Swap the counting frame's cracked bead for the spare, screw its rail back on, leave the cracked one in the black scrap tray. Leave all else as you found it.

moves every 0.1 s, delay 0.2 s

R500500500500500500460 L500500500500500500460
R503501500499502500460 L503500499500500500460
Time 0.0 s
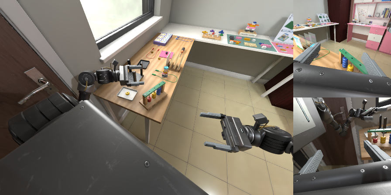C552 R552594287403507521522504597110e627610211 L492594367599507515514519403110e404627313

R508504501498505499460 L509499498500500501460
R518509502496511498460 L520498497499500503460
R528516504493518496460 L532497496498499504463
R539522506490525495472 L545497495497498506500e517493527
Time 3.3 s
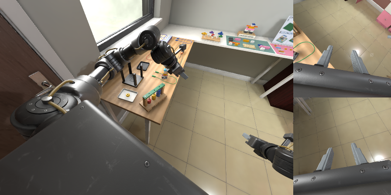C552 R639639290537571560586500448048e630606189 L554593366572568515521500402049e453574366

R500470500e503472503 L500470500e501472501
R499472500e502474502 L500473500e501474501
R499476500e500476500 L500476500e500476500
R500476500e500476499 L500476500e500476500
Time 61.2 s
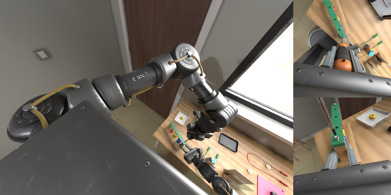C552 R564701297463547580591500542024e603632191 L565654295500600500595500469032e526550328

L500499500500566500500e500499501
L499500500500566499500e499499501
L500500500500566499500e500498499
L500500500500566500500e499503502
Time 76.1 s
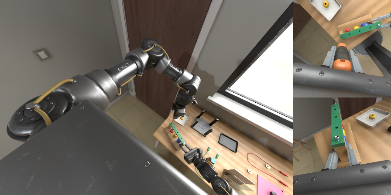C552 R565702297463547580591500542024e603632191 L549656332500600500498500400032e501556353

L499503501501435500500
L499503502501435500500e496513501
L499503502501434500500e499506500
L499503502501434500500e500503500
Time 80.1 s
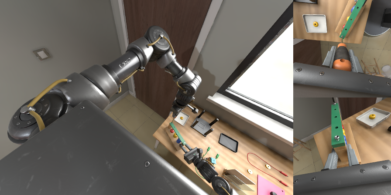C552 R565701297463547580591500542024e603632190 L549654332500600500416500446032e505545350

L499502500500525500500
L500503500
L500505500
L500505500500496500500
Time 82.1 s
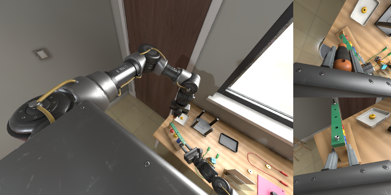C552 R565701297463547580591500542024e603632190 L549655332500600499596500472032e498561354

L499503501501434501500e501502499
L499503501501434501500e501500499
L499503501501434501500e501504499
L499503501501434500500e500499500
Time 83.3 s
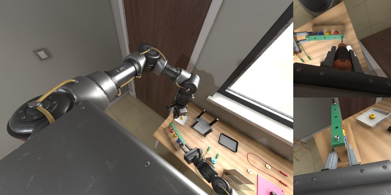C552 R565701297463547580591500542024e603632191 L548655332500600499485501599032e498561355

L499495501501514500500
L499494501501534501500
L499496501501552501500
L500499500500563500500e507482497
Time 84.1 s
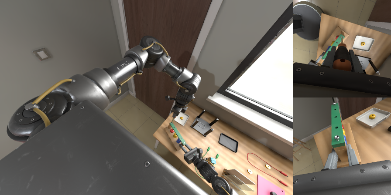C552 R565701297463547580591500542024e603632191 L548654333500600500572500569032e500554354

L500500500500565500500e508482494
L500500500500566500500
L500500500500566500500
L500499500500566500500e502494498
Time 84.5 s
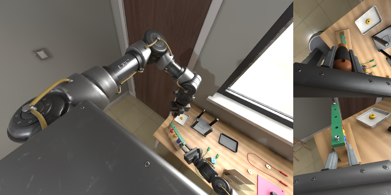C552 R565701297463547580591500542024e603632190 L548654332500600500599500488032e503548352

L501499500500566500500e500500500
L500500500500567500500
L500500500500566500500e499501501
L500499499500566500500
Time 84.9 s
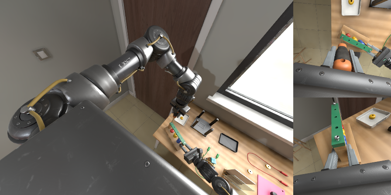C552 R565701297463547580591500542024e603632190 L548653333500600500553500415032e504544350

L500500499500566500500e499502501
L500500500500566500500
L500500500500566500500e499501501
L500499500500565500500e500500500
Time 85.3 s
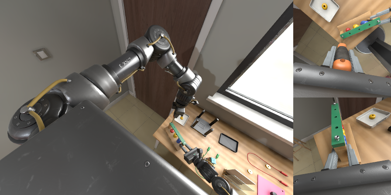C552 R565701297463547580591500542024e603632190 L548654332500600500467500405032e505544350

L499500499500563500500e499502501
L499500500500555500500
L500501500500543500500
L500502500500525500500
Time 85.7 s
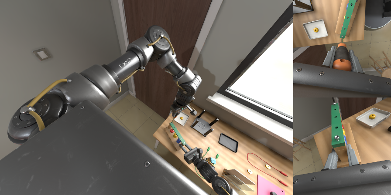C552 R565701297463547580591500542024e603632190 L548654332500600500407500463032e505544350

L500503500
L500504500
L500505500500496500500
L500504500500476500500
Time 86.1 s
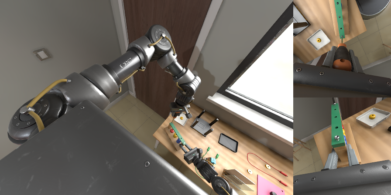C552 R565702297463547580591500542024e603632191 L548655332500600500400500493032e506543349

L500503501501453500500
L500503501501439500500
L499502502500435499500
L499502502500434499500
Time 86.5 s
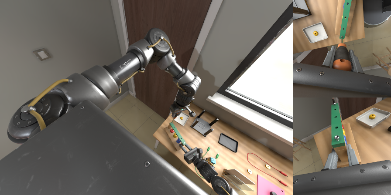C552 R565702297463547580591500542024e603632191 L549655332500600500411500455032e505546350

L500502502501435500500
L500502501501434500500
L500502501501435500500e495515503
L499502502501434500500
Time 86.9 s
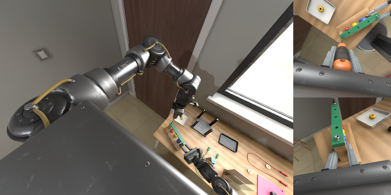C552 R565701297463547580591500542024e603632191 L549655332500600499477499403032e502553353

L499502502501434500500e496511502
L499502502501433500500
L499502502501434500500e497513501
L499502502501434500500
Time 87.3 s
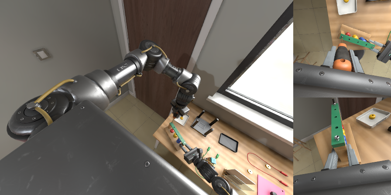C552 R565701297463547580591500542024e603632191 L549655332500600499560499420032e499557354

L499502502501434500500e499506500
L499502502501434500500e500503500
L499502501501434501500e502498499
L499502501501435501500e502502499
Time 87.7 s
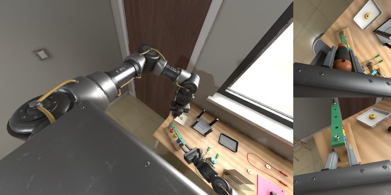C552 R565701297463547580591500542024e603632191 L549655332500600499600500494032e498562355

L499502501501435501500e502499499
L499502501501435501500e501502499
L499502501501434501500e501500499
L499502501501434501500e501501499
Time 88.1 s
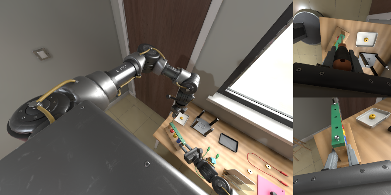C552 R565701297463547580591500542024e603632191 L548655332500600499569501572032e497561355

L499502501501438501500
L499502501501458500500
L499503501501481500500
hold
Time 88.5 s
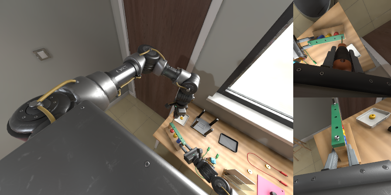C552 R565701297463547580591500542024e603632191 L548655332500600499493501600032e497562355

hold
hold
L499498501501505500500e503488500
L499495501501514500500e506480499
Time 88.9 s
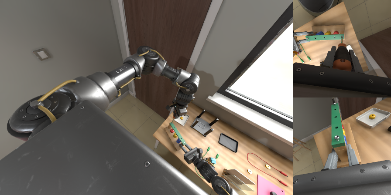C552 R565701297463547580591500542024e603632191 L549655332500600499485501599032e497563355

L499494501501534500500e508478498
L499496500501552501500e506485497
L500498500500563500500
L500499500500566500500
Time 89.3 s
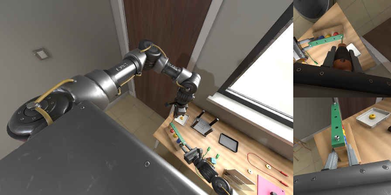C552 R565701297463547580591500542024e603632190 L548653332500600500514500599032e498557354

L500499501500566500500
L500500500500566500500
L500500500500566500500e508484494
L500500500500566500500
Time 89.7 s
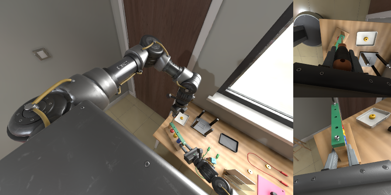C552 R565701297463547580591500542024e603632190 L548653332500600500586500552032e500553353

L500499500500566500500
L501499500500566500500e507484494
L500499500500566500500
L500500500500565500500e501495499
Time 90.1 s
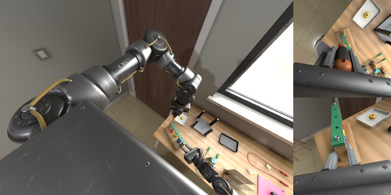C552 R564701297463547580591500542024e603632190 L548653333500600500594500466032e503547351

L500500499500566500500
L500500500500566500500e497502503
L500499500500566500500e498501502
L500500500500566500500e498501502
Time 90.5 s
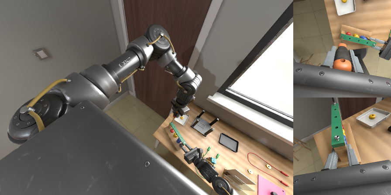C552 R565700297463547580591500542024e603632190 L548653332500600500533500406032e505543350

L500500499500566500500e500501500
L500500499500566500500
L500500499500566500500e500499500
L500499500500564500500
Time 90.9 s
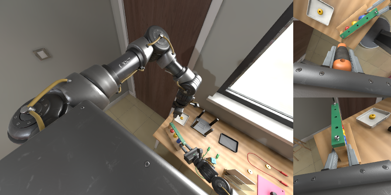C552 R565701297463547580591500542024e603632190 L549653332500600500448500415032e504544350

L499500500500555500500e499502501
L499500500500543500500e499504501
L500502500500524500500
L500503500500510500500
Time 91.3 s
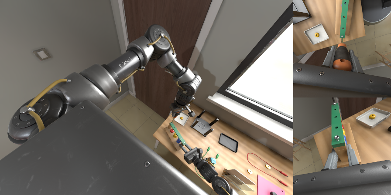C552 R565701297463547580591500542024e603632191 L548654332500600500402500478032e505544350

L500505500
L500504500500496500500
L500503501500476500500
L500502501500453500500
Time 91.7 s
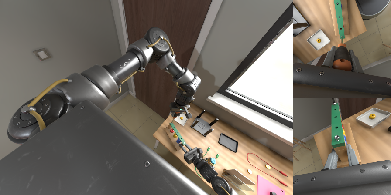C552 R565702297463547580591500542024e603632191 L548655332500600500400500493032e505546350

L500502501500438500500
L500502501501434500500
L500502501501435500500
L499502501501435500500
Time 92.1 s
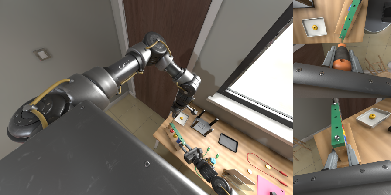C552 R565702297463547580591500542024e603632191 L549655332500600499423500437032e503550352

L499502501501434500500
L499502502501434500500e494514503
L499502502501435500500e498509501
L499502502501434500500
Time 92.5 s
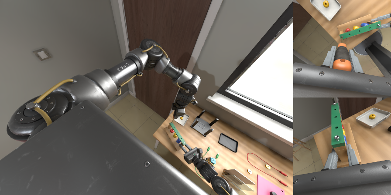C552 R565702297463547580591500542024e603632191 L549655332500600500498500400032e500556354

L499502502501434500500
L499502502501434500500e497511501
L499502502501434500500e500503500
L499502501501434501500e501502499
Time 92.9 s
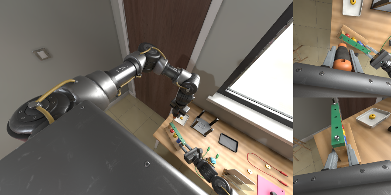C552 R565701297463547580591500542024e603632191 L548655332500600499575499434032e498560355

L499502501501434501500e501501499
L499502501501434501500e501503499
L499502501501434501500e501500499
L499502501501434501500e501502499
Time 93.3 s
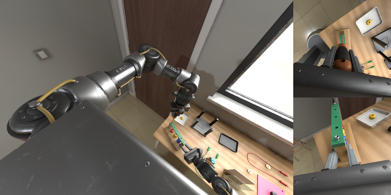C552 R565701297463547580591500542024e603632191 L548655332500600499599500516032e497561355

L499502501501434501500e502498499
L499502501501434501500
L499502501501434501500e502500499
L499502501501438501500e501500499
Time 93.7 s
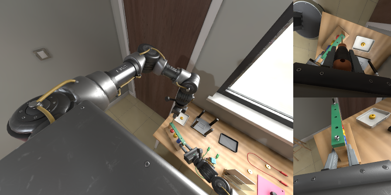C552 R565701297463547580591500542024e603632191 L548655332500600499552501586032e498561355

L499502501501459500500
L499502500501481500500
L499502501
hold
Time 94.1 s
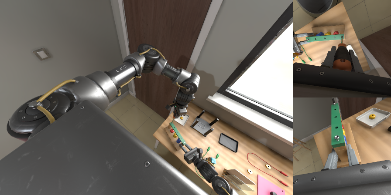C552 R565701297463547580591500542024e603632191 L548655332500600499486501599032e498561355

hold
L499498501501505501500
L499495501501514501500
L499494501501534501500
L500496500500552500500e506484498
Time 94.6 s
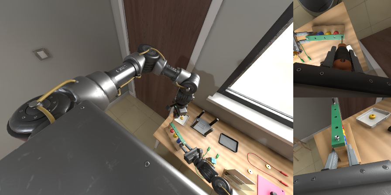C552 R565701297463547580591500542024e603632190 L548655332500600499487501599032e497561355

L500499499500563500500e507483497
L500499500500565500500
L500500500500566500500
L500500501500566500500e506485497
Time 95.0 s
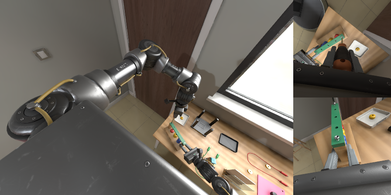C552 R565701297463547580591500542024e603632190 L548653332500600500545500589032e499556354

L500500500500566500500
L500499500500566500500
L501499500500566500500e508482494
L500499500500565500500
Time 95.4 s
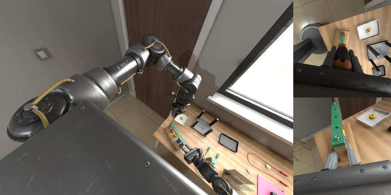C552 R565701297463547580591500542024e603632190 L548653332499600500598501521032e501551352

L500499500500566500500
L500500499500566500500e502494498
L501500500500567500500e501498499
L500500500500566500500e500500500
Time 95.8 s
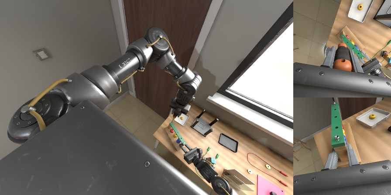C552 R565702297463547580591500542024e603632191 L548654333499600500578501438032e504545350

L500499500500566500500e500500500
L500499499500566500500
L500500499500566500500e500501500
L500500500500566500500e499501501
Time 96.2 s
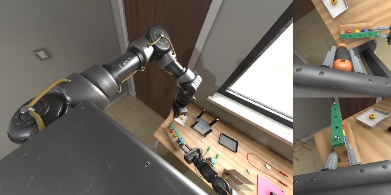C552 R565702297463547580591500542024e603632190 L549654332500600501500501400032e505544350

L499500500500566500500e496503503
L499500500500564500500e497501502
L499500499500556500500e500502500
L500500499500543500500
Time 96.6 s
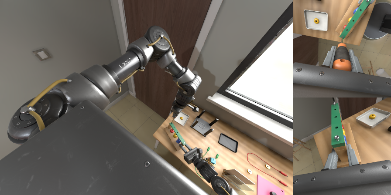C552 R565702297463547580591500542024e603632191 L548654332500600500423501436032e505544350

L500502499500524500500
L500504500
L500504501
L500505500500496500500
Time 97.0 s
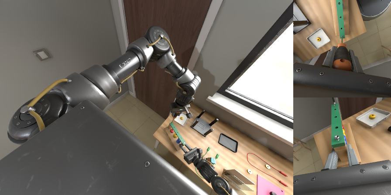C552 R565702297463547580591500542024e602632191 L548655332501600500400501491032e505545350

L500503501500477500500
L500503501501455500500
L500503501500441500500
L500503501500437500500
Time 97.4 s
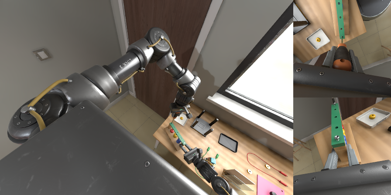C552 R565702297463547580591500542024e603632191 L549656332500600500401500483032e505546350

L500503501500436499500
L500503501501437499500
L500503501501438500500
L500503502501437500500
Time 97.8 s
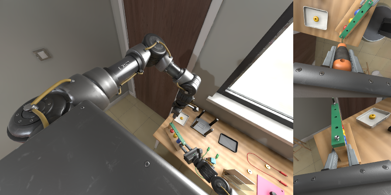C552 R565702297463547580591500542024e602632191 L549655332500600500444500417032e502552352

L499503502501437499500e495512503
L499503502501436499500
L499503502501437500500e497510501
L500503502501437500500
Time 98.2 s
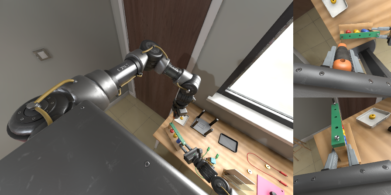C552 R565702297463547580591500542024e602632191 L549655332500600500523500403032e500557354

L499503502501437500500e497509501
L499503501501437500500e500504500
L499503501501437500500
L499503501501437500500e501503499
